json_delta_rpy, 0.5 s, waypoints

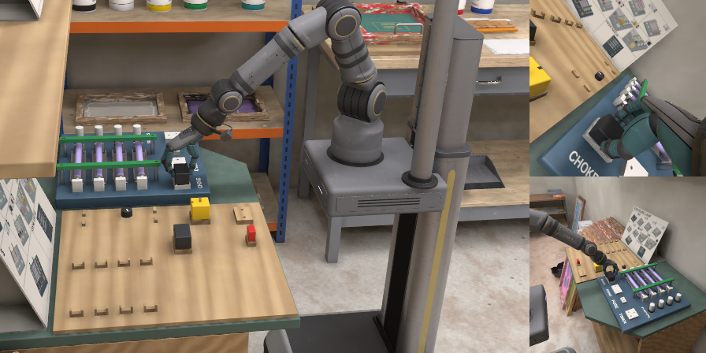R 523 96 67, 0 -5 -100, 100 2 0, 28, tips 13 18 105, 19 58 106, 4 58 105. Base. Camera 682 1840 969, -18 -87 -46, -98 18 5

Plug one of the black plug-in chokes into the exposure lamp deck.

{"arm": {"position": {"x": 0.5, "y": 9.5, "z": 25.4}, "rotation": {"roll": 0.0, "pitch": -0.1, "yaw": 0.1}, "grip": 0.41, "thumb": {"thumb_x": -0.2, "thumb_y": -2.6, "thumb_z": 0.1}, "index": {"index_x": 0.4, "index_y": 3.3, "index_z": 0.4}, "middle": {"middle_x": -0.3, "middle_y": 3.1, "middle_z": 0.6}}, "base": {"forward": -0.1, "left": 0.1, "turn_left": 0.0}}
